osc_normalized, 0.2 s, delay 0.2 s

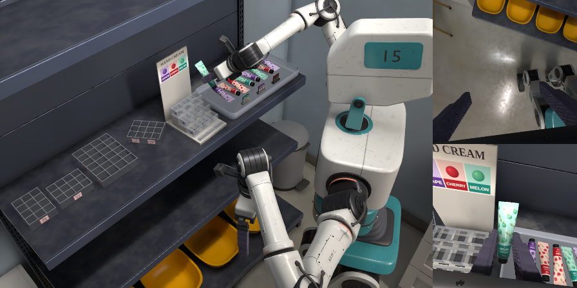R 588 -218 1150, 68 -30 -67, -40 -92 0, 27. L 269 330 1106, 0 0 -100, 0 -100 0, 128. Base. Camera 93 974 2079, 27 -66 -70, -94 -33 -4

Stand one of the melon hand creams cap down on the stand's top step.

[0.104, 0.101, -0.023, -0.112, -0.281, 0.006, 0.74, 0.000, 0.000, 0.000, 0.000, 0.000, 0.000, -1.00, 0.000, 0.000, 0.000]
